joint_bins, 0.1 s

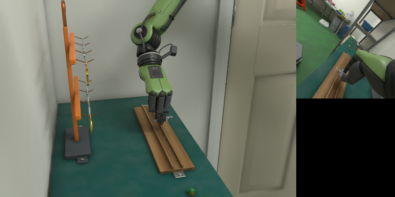R joints -56 91 69 46 53, 317 -555 53, 10 1 -100, 71 70 7, 1, tips 15 35 125, 16 57 125, 7 45 64, -10 42 57. Torso joints 708. Camera 999 -225 438, -81 -43 -40, -47 88 0

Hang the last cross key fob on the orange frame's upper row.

128 128 128 128 128 1 128 128 128 128 128 128 128 128 128 128 128 128 128
